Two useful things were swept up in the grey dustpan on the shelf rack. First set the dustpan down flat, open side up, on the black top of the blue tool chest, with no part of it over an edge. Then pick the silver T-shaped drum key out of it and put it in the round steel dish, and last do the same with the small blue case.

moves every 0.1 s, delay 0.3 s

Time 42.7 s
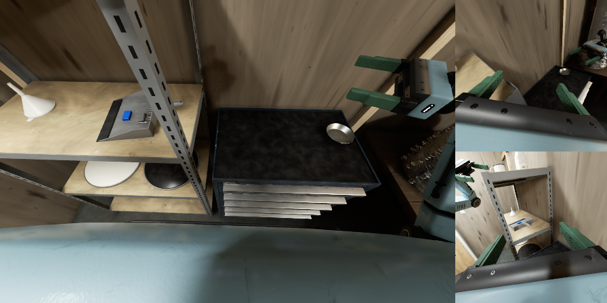C557 R566550325413506550549493587110e604599247 L472508320564529571557544430110e379538288

hold
L498495497
L495487491
L489481485498502500500
L482480480496504501500
L475484478494508502500
L470491476491512502500
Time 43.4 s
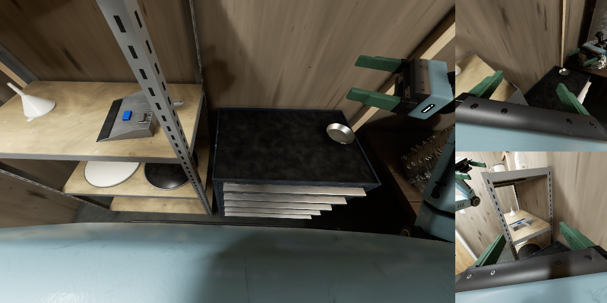C557 R566550325413506550549493587110e604599246 L471504317565529570557543430110e379537288

L466498476489514502500
L464504478488514502500
L463512479488513502500e486519472
L463520480489512501487e493530481
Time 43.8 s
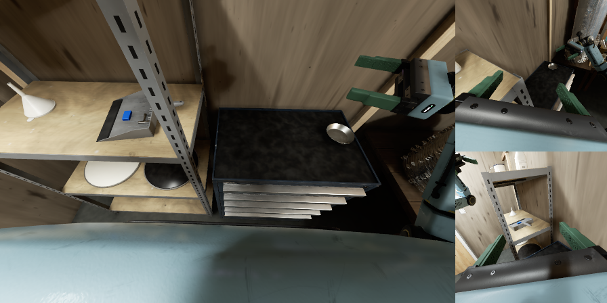C557 R566550325413506550549493587110e604599247 L459499307573538557545537418110e372534279

L464530485490510500500e504545495
L467539492491506499485e512555501
L472545498492502498500
L476548501493499498487e513552484
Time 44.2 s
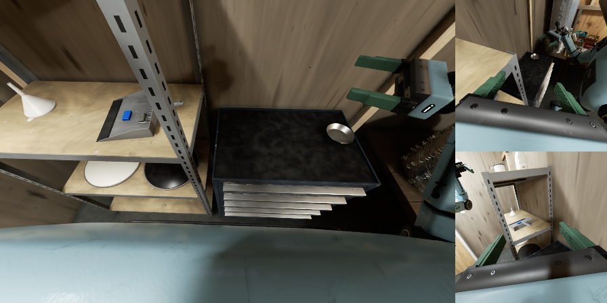C557 R566550325413506550549493587110e604599247 L443505298581547535527523407097e366543268

L477549504494496499500e507543468
L477549506494495500488e503534458
L477547507493494501500e501525455
L479542508493493501500e499515456
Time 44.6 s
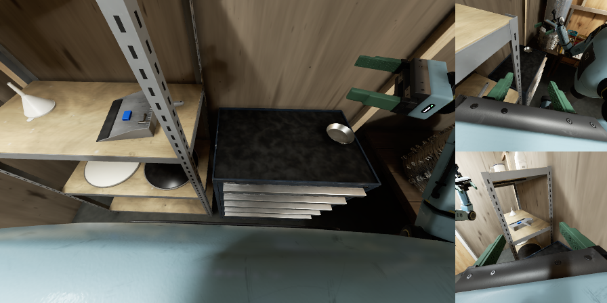C557 R566550325413506550549493587110e604599246 L431524297583547528526512404072e372567265

L482535507495494501500e501510466
L485529506496495502500e502507476
L490519504497497502500e501503485
L496508502498499501500
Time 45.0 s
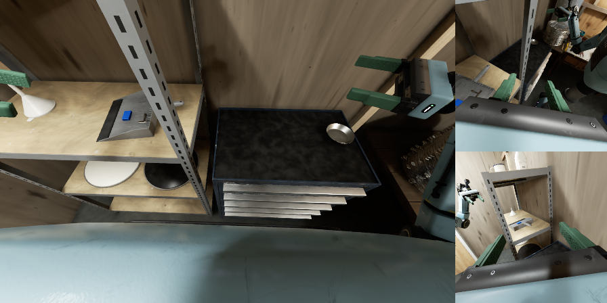C557 R566550325413506550549493587110e604599247 L421543300581551531534503406060e373579246

hold
hold
hold
R500502500 L500502499
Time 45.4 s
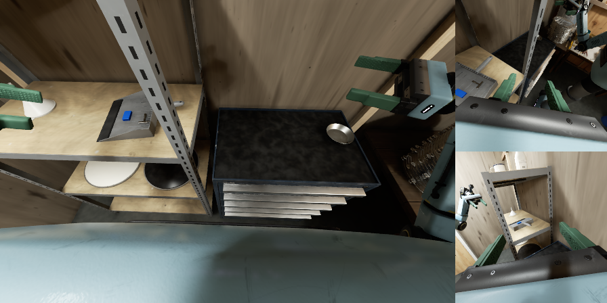C557 R566550325413506550549493587110e604599246 L418550302579553532538500407060e373581239

R500506500e500507501 L500506500e500507500
R500512500e501513501 L500512500e499513500
R500518500e501518501 L501517500e499518500
R500522500e499521499 L500522500e501522499
R500525500e498522498 L500525500e503524498
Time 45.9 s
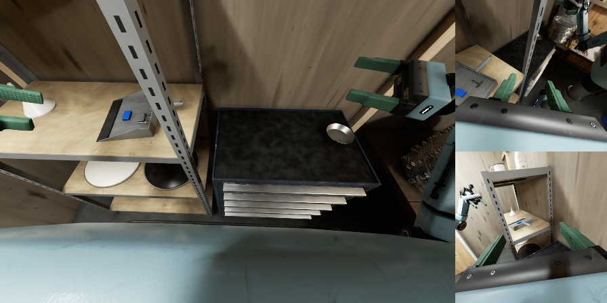C557 R566550325413506550549493587110e604599246 L418550301578553532538500407060e374581239

R500523500e499521498 L500523500e502522499
R500520500e500520500 L500520500e500520500
R500519500e501520501 L500520500e500520500
R500520500e501520500 L500520500e500520500
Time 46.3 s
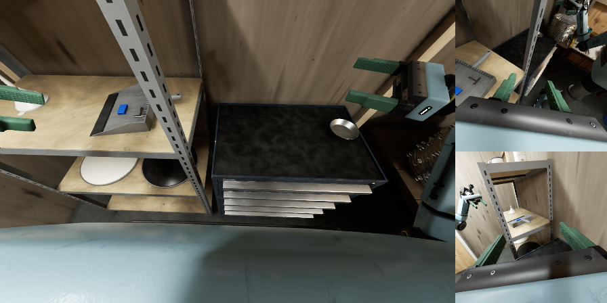C557 R566551325413506550549493587110e603600246 L418551301579553532538500407060e374582239

R500520500e500520500 L500520500e500520500
R500521500e500520500 L500520500e500520500
R500520500e500520500 L500520500e500520500
R500520500e500520500 L500520500e500520500
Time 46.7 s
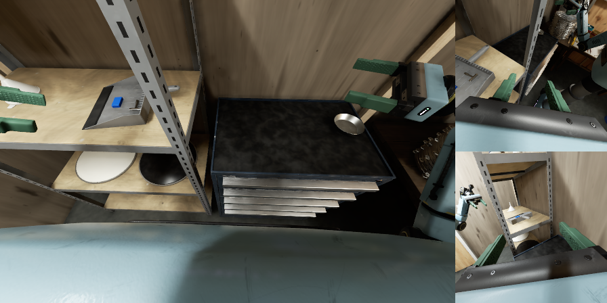C557 R566551325413506550549493587110e603600246 L418551301579553532538500407060e374582239

R500519500e500520501 L500519500e499519500
R500520500e500520500 L500520500e500520500
R500520500e500520500 L500520500e500520500
R500519500e501519501 L500519500e500519500
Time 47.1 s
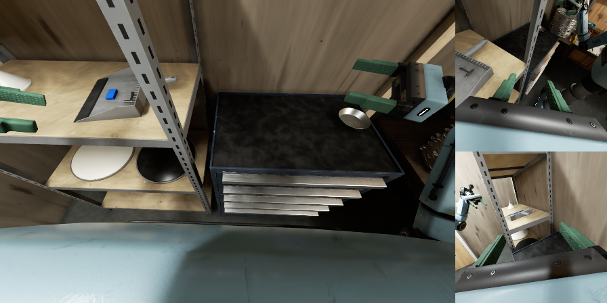C557 R566551325413506550549493587110e603600246 L418552301579553532538500407060e374582239

R500517500e501519501 L500517500e499518501
R500514500e502517503 L500514500e497516502
R500509500e502512503 L500509500e497510502
hold
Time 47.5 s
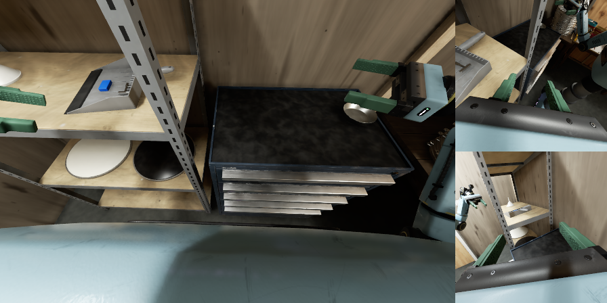C557 R566551325413506550549493587110e603601246 L418551301579553532538500407060e374583239

L500500500
R500500500
hold
hold
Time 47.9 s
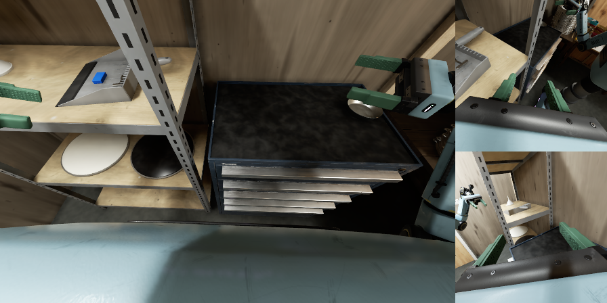C557 R566549325413506550549493587110e604599247 L418549301579553532538500407060e373580240

L500502509500501499500
L501504519501502499500
L501506528501502498500
L502506534501503498500
L502507539502504498500
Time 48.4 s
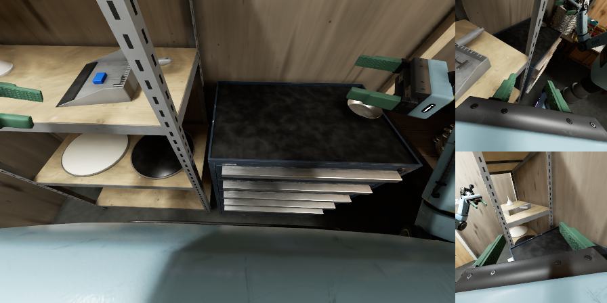C557 R566549325413506550549493587110e604599247 L418550303579553531537500407060e373580240

L502507544502504498500
L502508547501505499500
L502508548501505499500
L503507548501504500500
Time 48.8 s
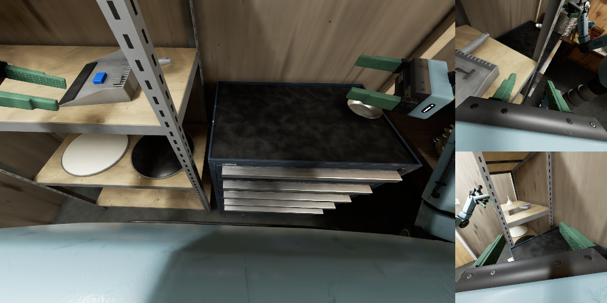C557 R566550325413506550549493587110e604599247 L419553320583549527531500405060e371574250

L505506548500505501500
L506505549500505501500
L508505548500504502500
L510504546499504504500
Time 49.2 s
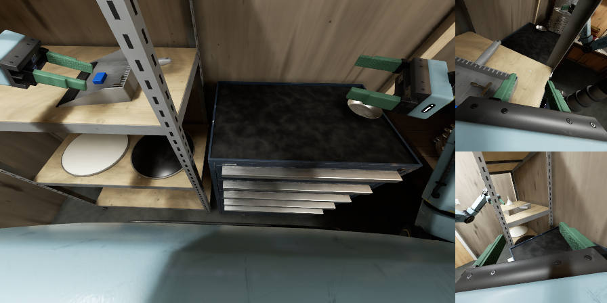C557 R566550325413506550549493587110e604599247 L420556340585548521523501403060e374568269

L511503544499504505500
L511502540500503505500
L509501534500502505500
L507500525500501504500
